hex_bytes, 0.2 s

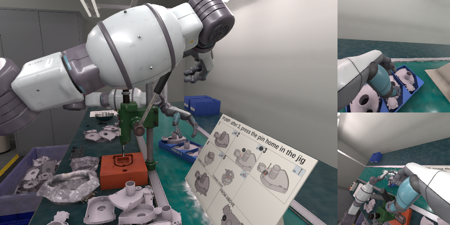R 31 29 713, -64 42 64, 77 36 54, 72, tips 22 12 153, 30 104 155, 6 105 155. L 95 367 1068, 20 78 -59, -95 0 -31, 52, tips 21 -22 153, 34 -94 155, 9 -94 154. Base. Camera 1231, 0 23 97, 100 -1 0

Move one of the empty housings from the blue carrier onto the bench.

8008008008008008006408008008008008008008008008007647F78B77ED80E7F0A328027E7800800813800800820800800800800
